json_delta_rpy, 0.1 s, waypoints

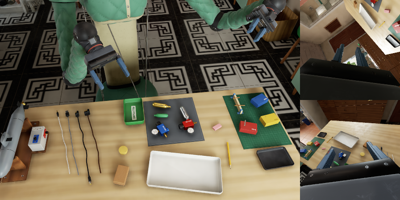R 712 -98 289, 82 34 -46, 39 -92 1, 98. L 654 477 338, 62 -76 -20, 46 57 -68, 36. Camera 1373 -117 920, -64 15 -76, 24 97 -2

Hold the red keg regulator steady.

{"right": {"position": {"x": 6.0, "y": 24.4, "z": -19.8}, "rotation": {"roll": -0.1, "pitch": 0.6, "yaw": -0.1}}, "left": {"position": {"x": 22.3, "y": -8.0, "z": -21.5}, "rotation": {"roll": -0.2, "pitch": 0.4, "yaw": 0.2}}}
